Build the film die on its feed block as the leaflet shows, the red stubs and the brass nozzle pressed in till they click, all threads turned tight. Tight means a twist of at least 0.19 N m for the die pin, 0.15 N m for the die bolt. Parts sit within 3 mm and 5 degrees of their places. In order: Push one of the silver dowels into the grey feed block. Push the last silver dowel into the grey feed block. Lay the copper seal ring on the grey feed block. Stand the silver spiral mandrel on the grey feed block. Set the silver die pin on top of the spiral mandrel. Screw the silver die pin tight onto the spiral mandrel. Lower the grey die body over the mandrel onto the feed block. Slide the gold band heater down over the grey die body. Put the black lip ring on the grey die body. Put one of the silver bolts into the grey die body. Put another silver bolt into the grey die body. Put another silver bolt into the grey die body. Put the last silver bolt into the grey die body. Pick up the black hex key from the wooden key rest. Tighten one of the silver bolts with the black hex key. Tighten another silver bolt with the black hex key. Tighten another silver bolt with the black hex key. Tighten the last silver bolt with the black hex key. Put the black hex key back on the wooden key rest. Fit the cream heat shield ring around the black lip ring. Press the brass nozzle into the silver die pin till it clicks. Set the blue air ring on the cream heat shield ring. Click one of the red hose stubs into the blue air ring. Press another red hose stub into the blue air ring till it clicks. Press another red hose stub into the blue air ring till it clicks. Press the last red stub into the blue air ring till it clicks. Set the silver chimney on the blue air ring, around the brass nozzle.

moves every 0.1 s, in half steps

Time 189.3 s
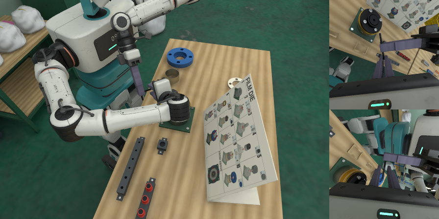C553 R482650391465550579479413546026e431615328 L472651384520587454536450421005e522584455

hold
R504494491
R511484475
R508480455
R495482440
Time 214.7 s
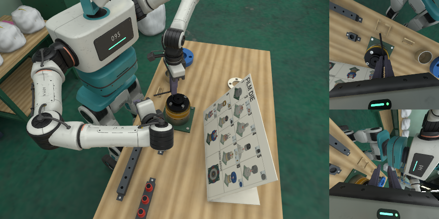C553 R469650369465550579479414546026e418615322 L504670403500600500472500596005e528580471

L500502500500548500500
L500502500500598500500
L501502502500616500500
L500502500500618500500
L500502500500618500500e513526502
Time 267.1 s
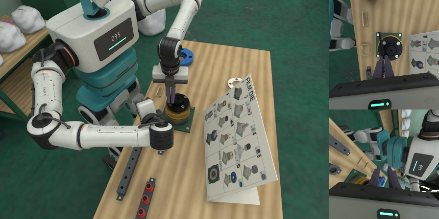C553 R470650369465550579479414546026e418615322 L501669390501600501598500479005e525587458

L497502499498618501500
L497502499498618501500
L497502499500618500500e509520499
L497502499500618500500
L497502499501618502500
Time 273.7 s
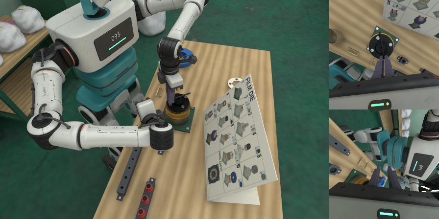C553 R470650369465550579479414546026e418615322 L501669390501600500526500403005e528593459

L498502501499618503500
L498502501501618502500e507520500
L498502501500618500500
L499502503500618500500
L501502502500618500500
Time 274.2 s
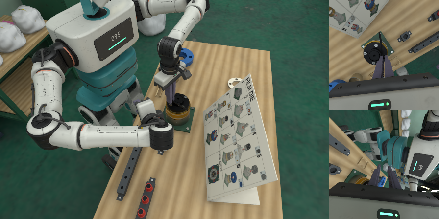C553 R470650369465550579479414546026e418615322 L501669390500600500426500433005e531598459

L501502502500618500500e504516500
L501502502500618500500
L501502502500610500500
L500498500500566500500
L500494500500518500500
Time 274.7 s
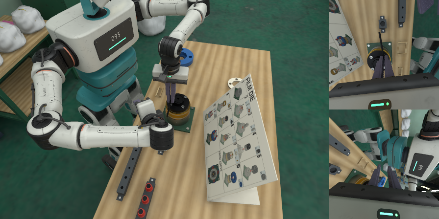C553 R470650369465550579479413546026e418615322 L501669391500600500402500521005e532602459

L500490500500494500500
L500488500500482500500
L498492501500446500500
L497498499500406500500e495482499
L497500499501388502500
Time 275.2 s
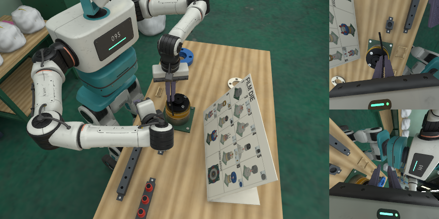C553 R470650369465550579479413546026e418615322 L501667391500600500400500492005e531600459

L499498498500384500500
L499500498500384500500e493478500
L498500497500384500500
L498500497498384501500
L501500497498384501500
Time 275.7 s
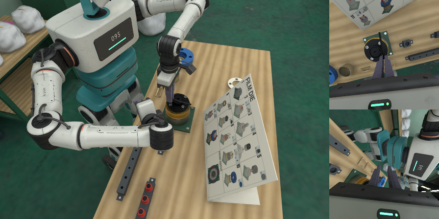C553 R470650369465550579479413546026e418615322 L500667390500600500470500405005e529595459

L502500499500384500500e491476501
L501498497500384500500
L501500497500386500500
L502500499500386500500e488476500
L502500499500384500500
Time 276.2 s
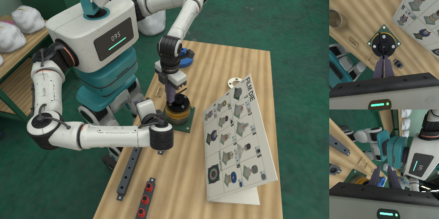C553 R470650369465550579479413546026e418615322 L501667390500600500570500429005e527589459

L502498499500384500500
L502500499500384500500
L503500501500384500500e484470500
L503500501499384498500
L501500502499384498500
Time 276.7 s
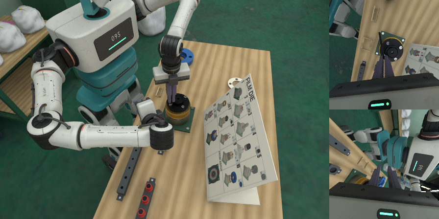C553 R470650369465550579479413546026e418615322 L501667389500600500595500530005e523581459

L501500502500384500500
L501498502501384502500e476468498
L501498502500386500500
L501500502500386500500
L499500503500384500500
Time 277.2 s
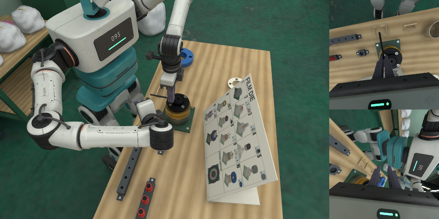C553 R469650369465550579479413546026e418615322 L502667390500600500518500598005e517573459

L499500503500392500500
L499502503502432499500
hold
L500506500
L500508500
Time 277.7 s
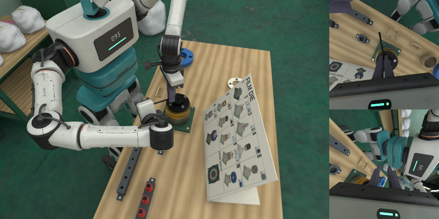C553 R470650369465550579479413546026e418615322 L502668390500600500467500594005e512569458

L500508500
L500508500
hold
hold
L502502499500548500500
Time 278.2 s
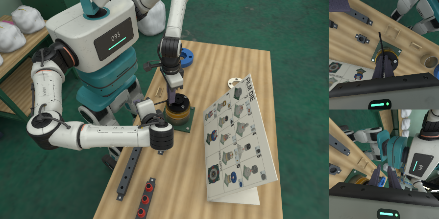C553 R470650369465550579479414546026e418615322 L502669390500600500467500595005e513570457

L501502497500598500500
L501502497499616503500
L501502497499618503500e529530506
L499502498498618501500
L498502497500618500500
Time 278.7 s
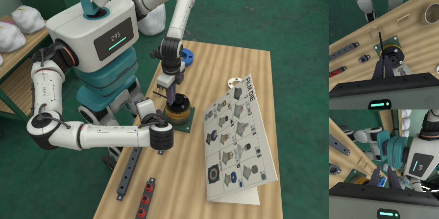C553 R469650369465550579479414546026e418615322 L502669390500600500563500578005e520578458

L498502497500618500500
L498502497498618501500
L496502498499618503500
L496502498499618503500e514526501
L497502499498616501500
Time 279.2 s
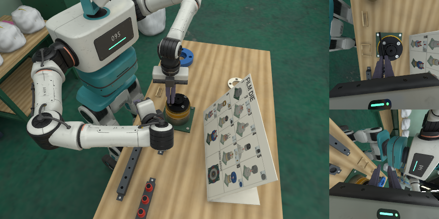C553 R470650369465550579479414546026e418615322 L501669390500600501599500490005e525586458

L497502499498616501500
L497502499501618502500
L497502499501618502500
L496502500500618500500e510522501
L497502502498618501500
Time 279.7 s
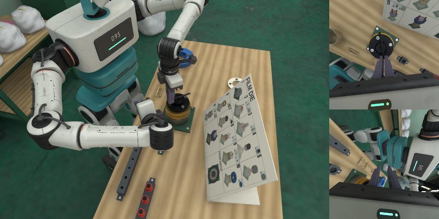C553 R470650369465550579479414546026e418615322 L501669390501600500525500403005e528593459

L498502501501618502500
L498502501501618502500e507520500
L498502501501618502500
L499502503500616500500
L499502503500616500500
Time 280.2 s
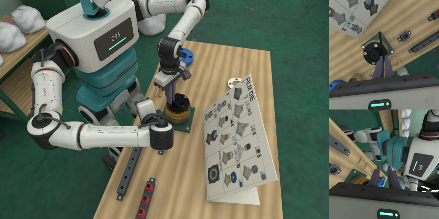C553 R470650369465550579479413546026e418615322 L501670390501600500425500433005e531598459

L501502502501618502500e504516500
L501502502501618502500
L500502500500610500500
L500498500500566500500
L498494501500518500500
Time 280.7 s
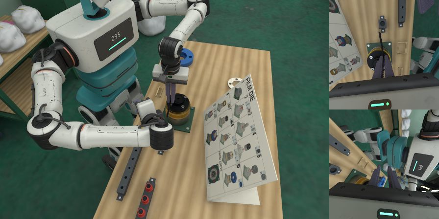C553 R470650369465550579479413546026e418615322 L501670391500600500402500521005e532602459

L498490501500494500500
L498488501500482500500
L498492501500446500500
L499496498500406500500e496482500
L499500498500388500500
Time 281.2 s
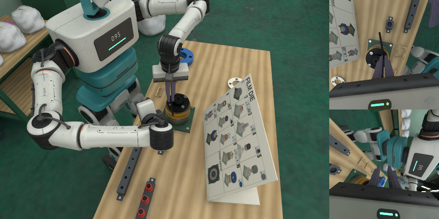C553 R470650369465550579479413546026e418615322 L501668391500600500402500482005e531599459

L499500498500386500500
L497500499500384500500e493478500
L498500497500384500500
L499500498500384500500
L501500497498384501500
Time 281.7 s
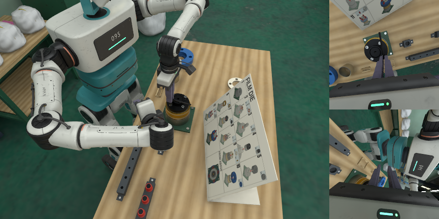C553 R470650369465550579479414546026e418615322 L500668390500600500460501409005e529594459

L501498497498384501500e492476502
L501500497500384500500
L501500497500384500500
L502500499500384500500e487472501
L503500501500384500500
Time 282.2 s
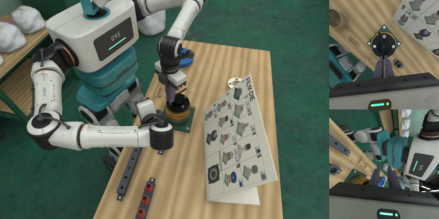C553 R470650369465550579479413546026e418615322 L501668390500600500571500429005e526588459

L502498499500384500500
L502500499500386500500
L503500501500386500500
L501500502500384500500e481470500
L501500502500384500500
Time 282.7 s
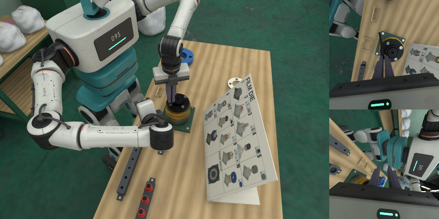C553 R470650369465550579479413546026e418615322 L501668390499600500596501529005e523581459

L501500502502384499500
L503500501502384499500
L503498501500384500500e471464499
L501498502500384500500
L499500503500384500500
